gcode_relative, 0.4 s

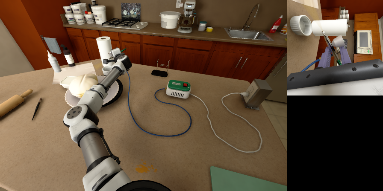R 1063 196 1119, 89 43 -19, 9 25 97, 25. Base. Head 0 42. Camera 255 0 1477, 74 0 -67, 0 -100 0

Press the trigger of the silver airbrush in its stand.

G91 G1 X-56.6 Y-24.0 Z18.2 A-2.7 B-1.8 C0.6 S20.8
